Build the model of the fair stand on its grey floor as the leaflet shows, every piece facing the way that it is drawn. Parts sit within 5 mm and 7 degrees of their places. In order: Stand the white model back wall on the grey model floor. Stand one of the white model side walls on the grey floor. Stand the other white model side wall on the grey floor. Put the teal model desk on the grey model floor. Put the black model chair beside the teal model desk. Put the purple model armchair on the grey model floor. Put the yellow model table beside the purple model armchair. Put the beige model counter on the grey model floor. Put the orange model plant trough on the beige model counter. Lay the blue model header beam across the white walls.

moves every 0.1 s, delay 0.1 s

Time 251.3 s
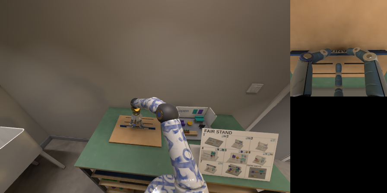C535 R485673388501600500418501558044t500471647i527515647m473515647e526577327

Rt500503500i497498500m504498500
Ri498499501
Rt500504499i494497498m506497498
Rt500499501i501501501m499501501
R501502500499500500500m498501501
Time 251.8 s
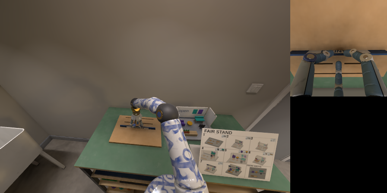C535 R485673388501600500418501558025t500479645i518510645m483510645e526577327

R501505499i504502502
R501510499
R500513499
R500511500
R500507500
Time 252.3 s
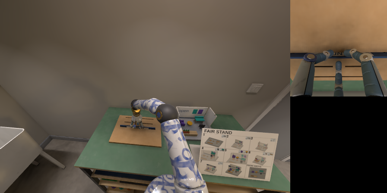C535 R486677387501600499418501558032t500476647i521512646m479512647e526579328

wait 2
R500500500
hold
Rt500510500i493496501m507496500
Rt500509502m507496501
Rt500510501i493496501m507496501
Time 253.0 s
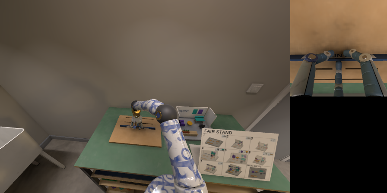C535 R486679387501600499418501558021t500483647i517510647m483510647e526580328

Rt500509499i493496500m508495499
Ri492495499
hold
Rt500505498i496498499m507496498
Rt500507498i495498499m510494497
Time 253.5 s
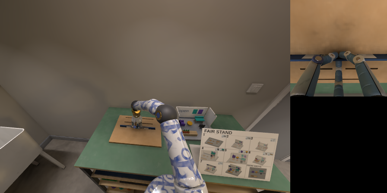C535 R486679387501600499418501558006t500490647i509504647m488507648e526580328

Rt500508497i494498498m510493497
Rt500508497i493498497m511492495
Rt500508496i492499496m513490492
Rt500508495
hold
R500499499
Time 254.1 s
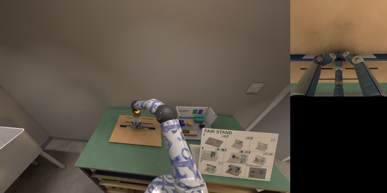C535 R486679388501600500418501558003t500492647i507504647m489507649e526580328

R500495499
R500490500
R501483500
R503477500
R512470499
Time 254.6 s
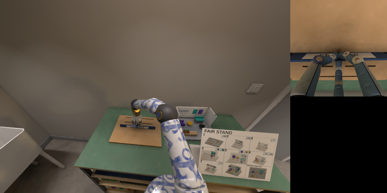C535 R486674387501600500419501558003t500493646i507504647m489507649e527576327

R523462500t500499501i500501500m505497496
R536460499499501500500t500498501m505496496
R545462499t500498501i499501499
R551466498i498502499m509493494
R555468498500501499500t500501500i496503499m511492493
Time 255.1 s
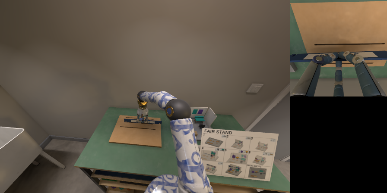C535 R504654387501600499419501559005t500490647i508503647m488507648e540563318

R556472499t500503499i495503499m513491492
R558474500
R558477500499500500500
R559478501t500502499i499501500m503498499
R559480502500500501500t500503498i498501500m506498499
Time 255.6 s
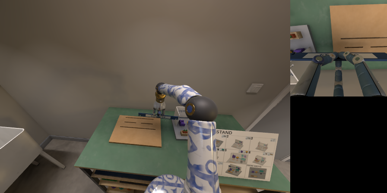C535 R535639386501600499420501560004t500491648i508503647m489506647e553556310

R560482503t500504497i497502500m508496498
R561484504500499501500t500505496i495502499m512494495
R561486504i494502498m514491492
R562488505501499501500t500505498i493502498
R561489506501498501500
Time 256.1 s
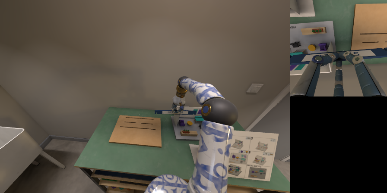C535 R569630388498600499419499558004t500492645i508504647m489507649e566558309

R562490506501498501500
R562492507501498501500
R559494507501497501500
R555498507501497501500
R542504505
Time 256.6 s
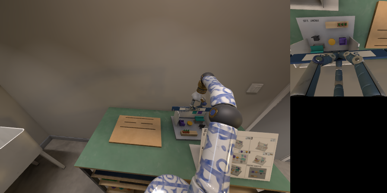C535 R599625392495600501416496555004t500492646i508504647m489507649e577569315

R527510503500499501500
R513512502
R503512502
R499507500
hold
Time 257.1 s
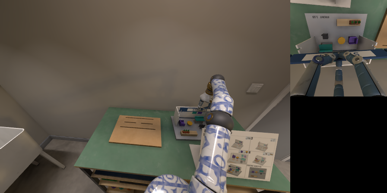C535 R612630394493600501415494553004t500492646i508504647m489507649e583583321

hold
hold
R500500500501500500500
hold
R500500499502501500500
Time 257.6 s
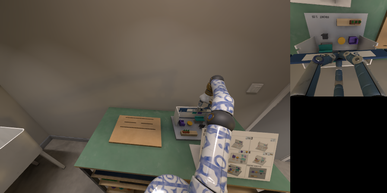C535 R612631394493600501415494553004t500492646i508504647m489507649e583581320

R500501499
R501502499503502501500
R502503500504502502500
R502503499504501501500
R501503499504501501500
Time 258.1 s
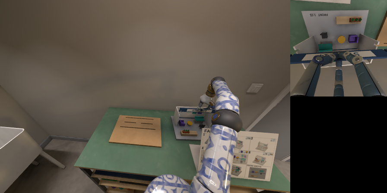C535 R612632393492599507417490555004t500492646i508504647m489507649e585576315

R500503499503501501500
R501502499502501501500
R500502499502501501500
R500502500
hold
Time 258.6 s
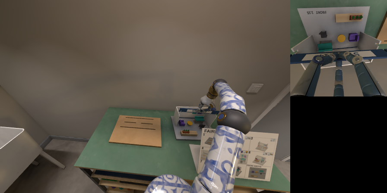C535 R613634393490599511418486555004t500492646i508504648m489507649e586573312

hold
hold
R500501498
R500502498
R499502498
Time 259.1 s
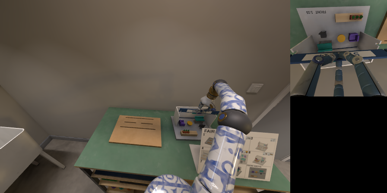C535 R613635393490599512418486556004t500492646i508504648m489507649e586573312

R499502499
R500503500
R500504501
R500505500
R500505500
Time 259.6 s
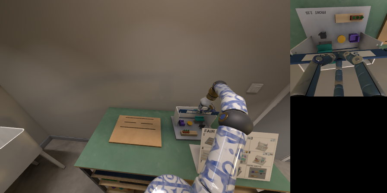C535 R612636393490599512418486556004t500492646i508504648m489507649e586573311

R500505500
R500506500
R500504499
R500502499
R500501500
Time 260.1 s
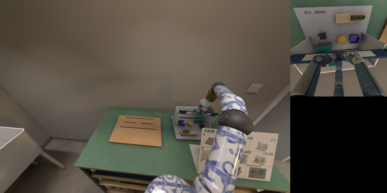C535 R613639393490599511418486556004t500492646i508504648m489507649e586573311

R501502501
R501502500
R500502499
R499501499500500501500
R499501500
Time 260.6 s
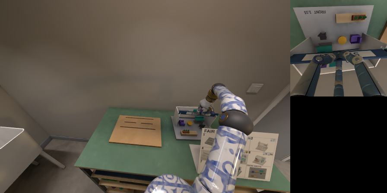C535 R613640393490599512418485556004t500492646i508504648m489507649e587573311

R500501500500500501500
hold
hold
R499499500
R497499501
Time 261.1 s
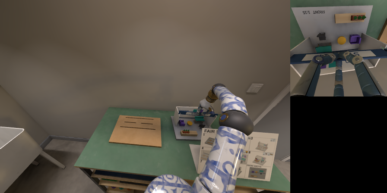C535 R613641393489599512418484556004t500492646i508504648m489507649e587574311

R497499501
R497499500
R497499500
R497499500
R498501500500500499500
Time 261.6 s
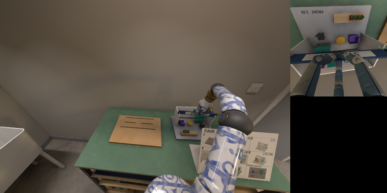C535 R611641393489599512418484556004t500492646i508504648m489507649e586573311

R499502499500499498500e501498498
R499503499500499498500e501499498
R498503500500500497500e499497499
R498502500e497497500
R499502500500500498500e497497500
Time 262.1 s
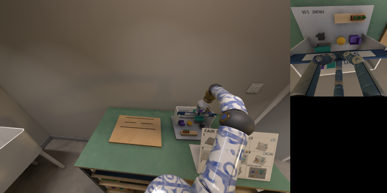C535 R610642393493599511417488555004t500492646i508504648m489507649e586571311

hold
R500501500500500499500
hold
R499500500
hold
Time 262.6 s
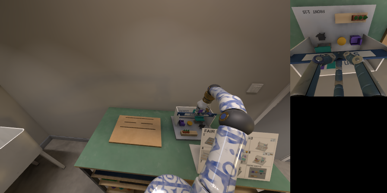C535 R610643393495599511417489555004t500492646i508504648m489507649e585571311

R500500500500501499500
R500500500
R499501500500500499500
R500503500
R500504500
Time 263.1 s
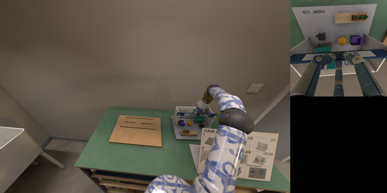C535 R610644393496599511417491556004t500492646i508504648m489507649e585571311

R500504499
R500504499
hold
hold
hold
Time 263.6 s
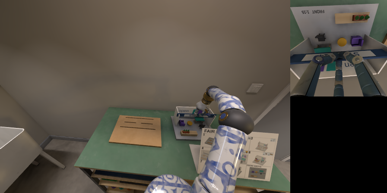C535 R610645393496599511417491556004t500492646i508504648m489507649e585571311

Rt500491498i507504500m497502500
Rm496503500
Rt500491498i507504500m495503500
Rt500491500i507505499m497501500
Rt500496502i504503500m499500499
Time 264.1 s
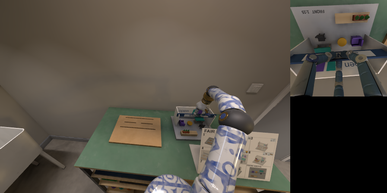C535 R610645393496599511417491556020t500482644i515508647m485510649e585571311

Ri502501500m501499499
Rt500501502
Rm500499499
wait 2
R500496500t500496500i504502500m494503500
R500490500t500490500i509505500m489506500
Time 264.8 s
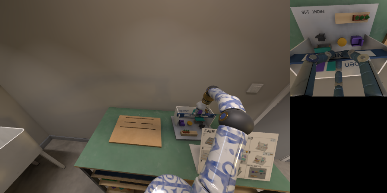C535 R610645393496599511417491556021t500480647i517510647m485509647e585571311

R499485500t500488500i510506500m488507500
R499481499
R498475495
R494472488
R488471476
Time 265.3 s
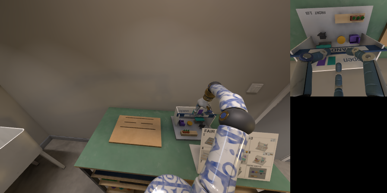C535 R609636392496599511417491556046t500468647i527515647m473515647e583568309

R483472466499499499500
R482475465
R485480470
R490487479
R494492487
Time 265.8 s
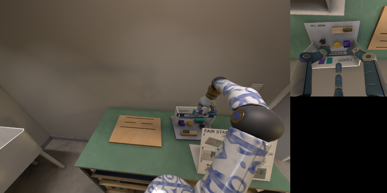C535 R601622375497599511417492555048t500468647i528516647m473516647e575550292

R497496494
hold
hold
hold
hold
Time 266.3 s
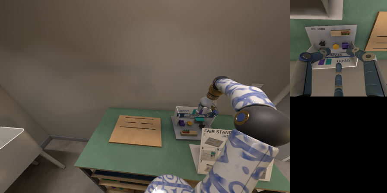C535 R600620373497599511417492555048t500468647i528516647m473516647e574549291

hold
hold
hold
hold
hold
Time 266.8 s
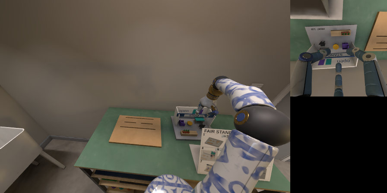C535 R600620373497599511417492555048t500468647i528516647m473516647e574549291

hold
hold
hold
hold
hold
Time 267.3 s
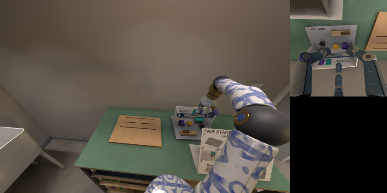C535 R600620373497599511417492555048t500468647i528516647m473516647e574549291

done
